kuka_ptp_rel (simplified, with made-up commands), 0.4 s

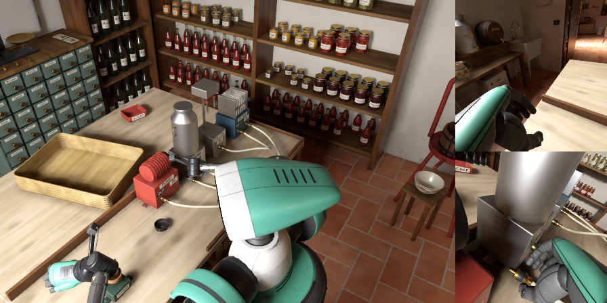R joints 65 51 -67 85 25 -84 113, 619 -392 41, 29 -3 -96, 27 -96 11, 32, tips 15 23 124, 21 70 125, 4 71 125, -13 71 121, -27 72 110. L joints 78 83 -68 134 38 -78 116, 508 302 219, 49 -23 -84, -60 -78 -14, 32, tips 15 -23 125, 21 -70 125, 4 -70 125, -12 -70 122, -27 -73 109. Torso joints 249. Base. Camera -273 563 1192, 47 -64 -61, -81 -59 0

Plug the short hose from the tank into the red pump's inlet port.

R: PTP_REL {A1 -0.61, A2 -0.85, A3 -0.21, A4 -1.22, A5 -0.65, A6 0.85, A7 0.45}
R: GRIP(32.0)
L: GRIP(32.0)
